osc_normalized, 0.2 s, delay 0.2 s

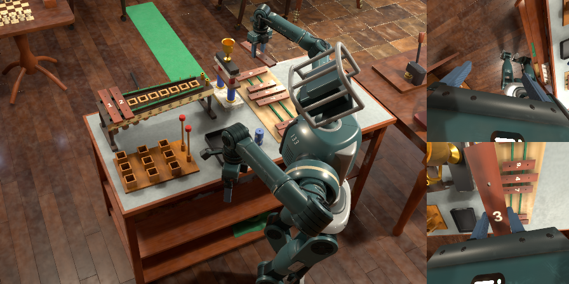R 343 -607 328, 0 0 -100, -67 -74 0, 39. L 292 297 459, 0 0 -100, 0 -100 0, 110. Base. Camera 164 1212 1577, 14 -69 -71, -97 -23 2

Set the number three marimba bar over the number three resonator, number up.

[0.140, -0.038, 0.177, -0.001, -0.001, -0.254, 0.47, 0.000, 0.000, 0.000, 0.000, 0.000, 0.000, -1.00, 0.000, 0.000, 0.000]
